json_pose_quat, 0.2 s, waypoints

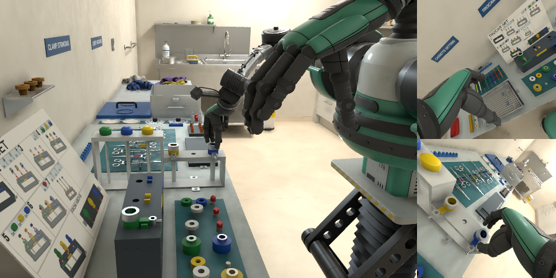R 348 -329 141, 0 0 -100, 25 -97 0, 44, tips 15 17 124, 23 76 126, 6 76 125, -10 40 66, -21 39 60. L 324 275 378, 0 0 -100, -100 0 0, 96, tips 15 12 123, 21 -106 124, 4 -106 125, -13 -107 122, -28 -104 102. Base. Camera 476 653 483, -11 -94 -32, -99 11 2
{"right": {"position": [0.348, -0.329, 0.141], "rotation": [0.002, 0.992, 0.127, -0.001], "gripper": 0.044, "thumb": [0.015, 0.017, 0.124], "index": [0.023, 0.076, 0.126], "middle": [0.006, 0.076, 0.125], "ring": [-0.010, 0.040, 0.066], "little": [-0.021, 0.039, 0.060]}, "left": {"position": [0.324, 0.275, 0.378], "rotation": [0.002, 0.707, -0.707, -0.001], "gripper": 0.096, "thumb": [0.015, 0.012, 0.123], "index": [0.021, -0.106, 0.124], "middle": [0.004, -0.106, 0.125], "ring": [-0.013, -0.107, 0.122], "little": [-0.028, -0.104, 0.102]}, "base": [0.000, 0.000, 0.000]}

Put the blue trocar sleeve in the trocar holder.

{"right": {"position": [0.348, -0.329, 0.129], "rotation": [0.001, 0.992, 0.127, 0.000], "ring": [-0.010, 0.040, 0.065], "little": [-0.021, 0.039, 0.059]}}
